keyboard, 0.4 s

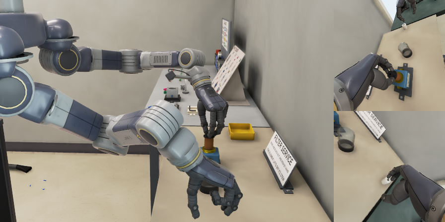R 91 411 651, 0 100 0, 96 0 28, 52, tips 15 13 124, 24 80 125, 6 80 125, -10 40 66, -21 39 60. L 127 369 1020, 0 100 0, -54 0 84, 15, tips 14 -32 124, 25 -62 125, 6 -62 124, -10 -40 61, -21 -40 55. Base. Camera 491, 0 28 96, 100 1 0

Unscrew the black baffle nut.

L> a1 q37 x13 thumb -2 21 11 index 1 -11 5 middle 1 -11 5 ring 0 -1 -3 little 0 -1 -3
